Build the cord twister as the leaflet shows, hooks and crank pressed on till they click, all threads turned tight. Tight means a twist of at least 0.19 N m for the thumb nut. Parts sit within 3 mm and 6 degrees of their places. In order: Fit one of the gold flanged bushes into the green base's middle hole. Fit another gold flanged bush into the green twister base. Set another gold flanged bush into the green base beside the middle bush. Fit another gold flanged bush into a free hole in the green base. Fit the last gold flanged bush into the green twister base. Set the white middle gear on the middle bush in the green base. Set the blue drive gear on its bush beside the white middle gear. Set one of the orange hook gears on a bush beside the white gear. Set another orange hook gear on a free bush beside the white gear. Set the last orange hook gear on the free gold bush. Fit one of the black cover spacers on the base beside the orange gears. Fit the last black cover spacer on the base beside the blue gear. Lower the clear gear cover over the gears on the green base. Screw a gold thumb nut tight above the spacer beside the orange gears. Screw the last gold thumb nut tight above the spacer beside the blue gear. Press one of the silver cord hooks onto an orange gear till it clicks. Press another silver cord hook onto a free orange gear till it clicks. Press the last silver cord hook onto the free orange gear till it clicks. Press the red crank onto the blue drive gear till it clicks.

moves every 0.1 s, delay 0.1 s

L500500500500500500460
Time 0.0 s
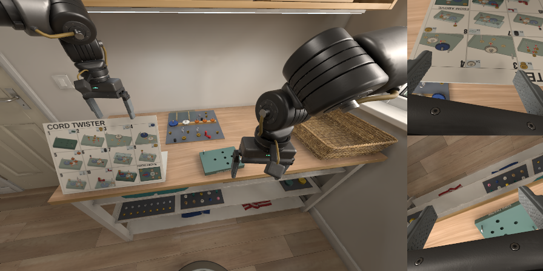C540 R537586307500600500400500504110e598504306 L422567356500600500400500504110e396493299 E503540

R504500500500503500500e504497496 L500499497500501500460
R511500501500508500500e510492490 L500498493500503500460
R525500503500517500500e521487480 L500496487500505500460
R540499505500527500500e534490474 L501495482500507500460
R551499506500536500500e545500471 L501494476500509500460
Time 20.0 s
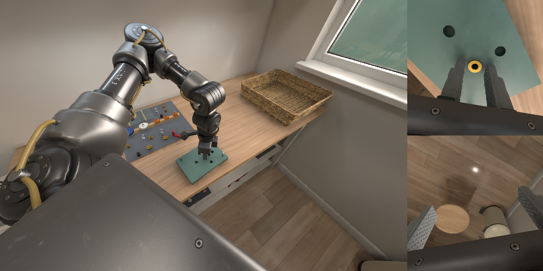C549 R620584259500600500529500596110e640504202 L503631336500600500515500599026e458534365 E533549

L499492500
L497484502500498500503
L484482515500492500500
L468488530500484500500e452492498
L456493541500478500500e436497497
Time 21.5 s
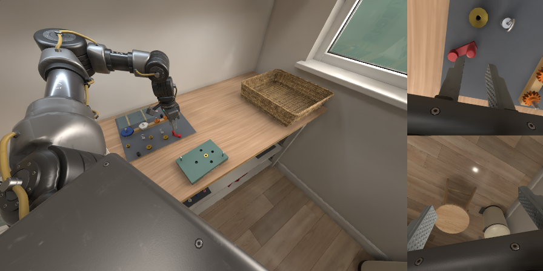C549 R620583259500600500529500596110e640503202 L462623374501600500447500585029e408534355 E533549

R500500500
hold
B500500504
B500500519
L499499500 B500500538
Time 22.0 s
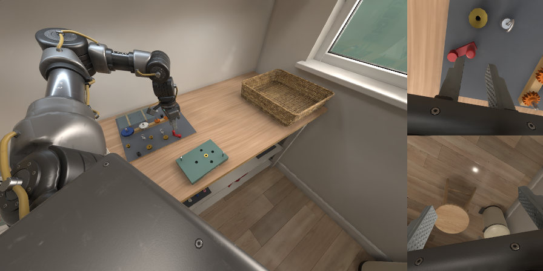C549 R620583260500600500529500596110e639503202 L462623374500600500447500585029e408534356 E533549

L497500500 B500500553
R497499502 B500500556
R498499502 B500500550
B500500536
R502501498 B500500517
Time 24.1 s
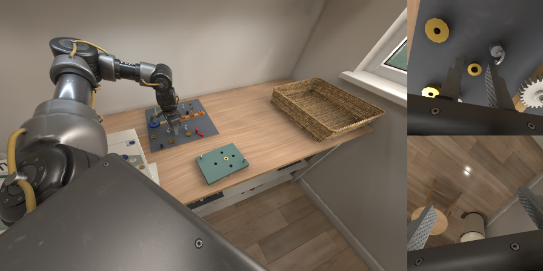C549 R620583260500600500529500596110e640503202 L462634374500600500447500585029e410540357 E533549

hold
hold
hold
hold
L500492500
L500482500
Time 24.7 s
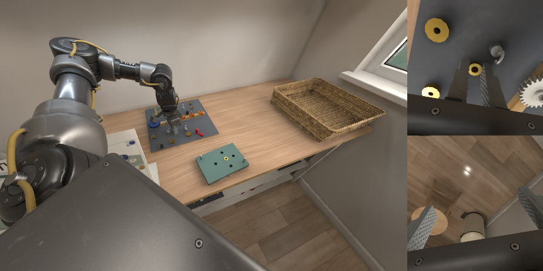C549 R620583259500600500529500596110e640503202 L462633374500600500447500585017e410539357 E533549

L502466499500501500500
L505457495500503500500e499477495
L520466480500512500500e511477500
L536485465500521501500e528484509
L546497456500527501500e541489514
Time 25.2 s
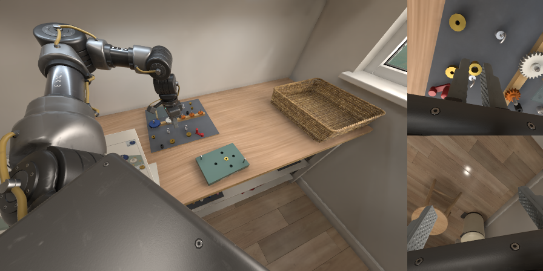C549 R620583260500600500529500596110e640503202 L468618369500600501456500590017e410532356 E533549

L548500455499528500500e548488513
L548501454499528500500e553488512
L547501454499528500500e558490510
L547500454499528499500e562491506
L547500454499528499500e566491501
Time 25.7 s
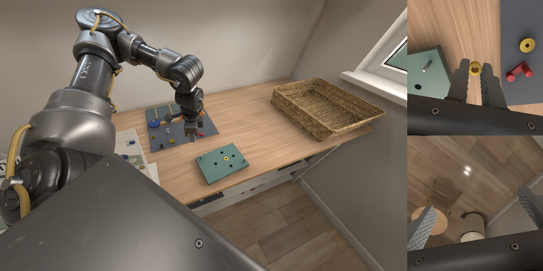C549 R620583260500600500529500596110e640503202 L494618344500600501509499600017e442525363 E533549

L547500455499527500500
L544502458500526500500
L533511468500520500500
L520520479499512500500
L509523491499505499500
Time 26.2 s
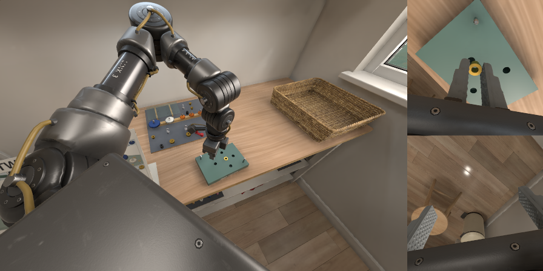C549 R620583260500600500529500596110e639503202 L512621327499600501544500590017e467524361 E533549

L502520498
L499513501
hold
hold
hold
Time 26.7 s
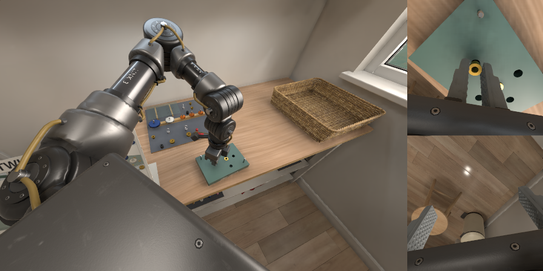C549 R620583260500600500529500596110e640503202 L513628326500600500546500589017e473531362 E533549

hold
L500502500
L501504500
L501506500
L500505500
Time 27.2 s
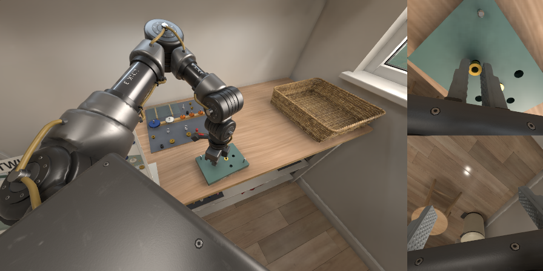C549 R620583260500600500529500596110e640503202 L514629326500600500546500589017e473531362 E533549

L500503500
hold
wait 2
L500501500
L500503500500501500510
hold
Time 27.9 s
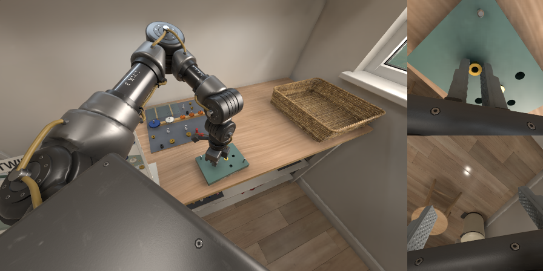C549 R620583260500600500529500596110e640503202 L514630326500600500546500589017e473533362 E533549

hold
hold
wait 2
L499492501
L497483503500498500503e494483497
L488475514500492500500
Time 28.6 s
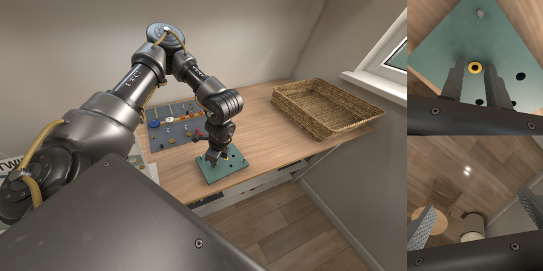C549 R620583260500600500529500596110e639503202 L513630326500600500547500588027e473533362 E533549

L477474528500485500500
L466483541500479500500
L459494549500475500500
L456500552500474500500e435506501
L457500552500474501500e440505497
